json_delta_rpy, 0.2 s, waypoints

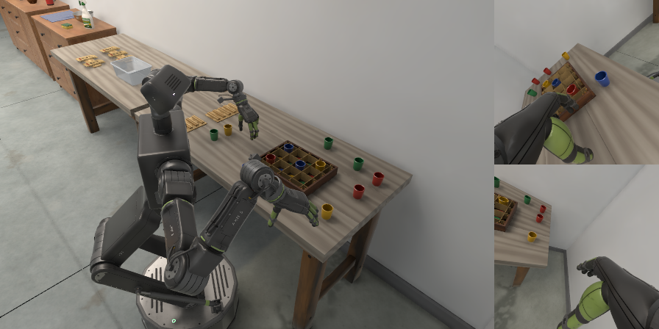R 348 -430 292, 0 0 -100, 100 0 0, 96, tips 15 -12 123, 21 106 124, 4 106 125, -13 107 122, -28 104 102. L 384 308 116, 0 0 -100, -45 89 0, 78, tips 15 0 124, 24 -93 125, 6 -93 125, -10 -40 66, -21 -39 59. Base. Camera 88 -1054 1012, 17 77 -62, 98 -22 0

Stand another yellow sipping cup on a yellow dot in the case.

{"right": {"position": {"x": -0.2, "y": 0.1, "z": 0.1}}, "left": {"position": {"x": -12.2, "y": 32.3, "z": -0.5}, "rotation": {"roll": 0.0, "pitch": 0.0, "yaw": 9.0}, "thumb": {"thumb_x": 0.2, "thumb_y": 0.6, "thumb_z": -0.1}, "index": {"index_x": 0.2, "index_y": -0.6, "index_z": 0.1}, "middle": {"middle_x": -0.1, "middle_y": 0.2, "middle_z": 0.0}, "ring": {"ring_x": 0.0, "ring_y": 0.1, "ring_z": -0.5}, "little": {"little_x": 0.2, "little_y": -0.1, "little_z": 0.0}}}
